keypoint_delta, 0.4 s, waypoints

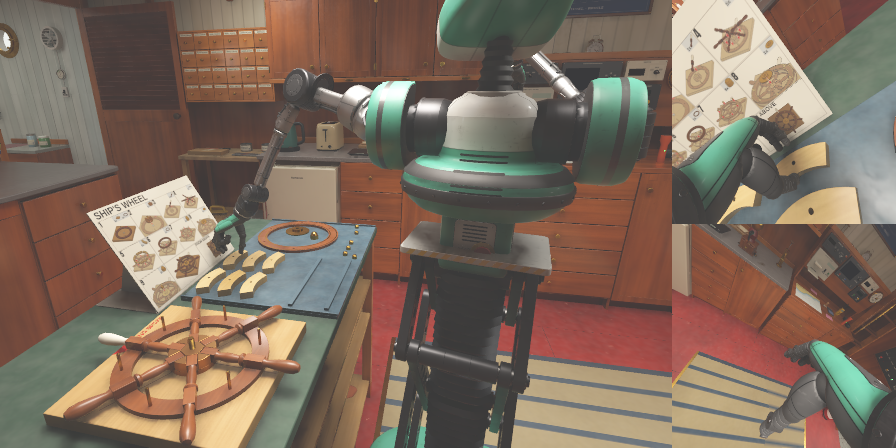R 550 87 1368, 0 100 0, 43 0 91, 96, tips 15 -12 123, 21 106 124, 4 106 125, -13 107 122, -28 104 102. L -343 503 1180, 0 100 0, 97 0 -23, 43, tips 15 -18 124, 24 -76 126, 6 -75 125, -10 -40 66, -21 -39 60. Base. Camera 558, -1 34 94, 100 2 0

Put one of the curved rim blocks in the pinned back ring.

R500500500 L500528499500500501500500501t500500500m500500500r500501499l500500500
